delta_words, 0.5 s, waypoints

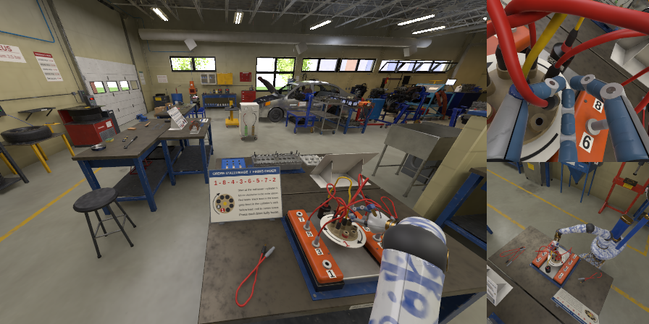R 511 569 566, -35 42 84, 93 6 35, 8, tips 0 -12 146, 10 6 146, -10 6 146. Base. Camera 752, 0 46 89, 100 0 0

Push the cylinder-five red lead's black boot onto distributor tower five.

R right 0 tipaway 0 close 1t500500501i500500501m500500500 B500500500
